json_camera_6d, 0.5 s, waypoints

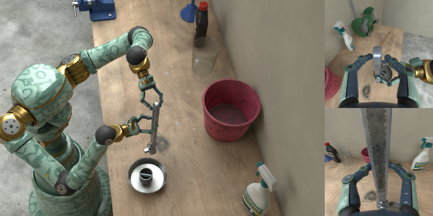R -30 46 1485, 89 -25 37, 42 76 -49, 22, tips 0 -15 95, 0 18 96. L -24 -7 1414, 35 94 -5, -91 33 -25, 19, tips 0 15 96, 0 -15 97. Camera 1567, 3 -56 -83
{"right": {"position": [-0.030, 0.046, 1.485], "rotation": [0.160, -0.595, -0.787, 0.418, 0.764, -0.492], "gripper": 0.022, "thumb": [0.000, -0.015, 0.095], "index": [0.000, 0.018, 0.096]}, "left": {"position": [-0.024, -0.007, 1.414], "rotation": [0.223, -0.134, -0.966, -0.911, 0.325, -0.255], "gripper": 0.019, "thumb": [0.000, 0.015, 0.096], "index": [0.000, -0.015, 0.097]}}

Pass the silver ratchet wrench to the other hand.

{"right": {"position": [-0.029, 0.046, 1.485], "rotation": [0.160, -0.596, -0.787, 0.418, 0.763, -0.493], "gripper": 0.008, "thumb": [0.000, 0.009, 0.082], "index": [0.000, -0.018, 0.072]}, "left": {"position": [-0.024, -0.007, 1.414], "rotation": [0.223, -0.134, -0.966, -0.911, 0.325, -0.255], "gripper": 0.011, "thumb": [0.000, 0.005, 0.096], "index": [0.000, -0.016, 0.097]}}
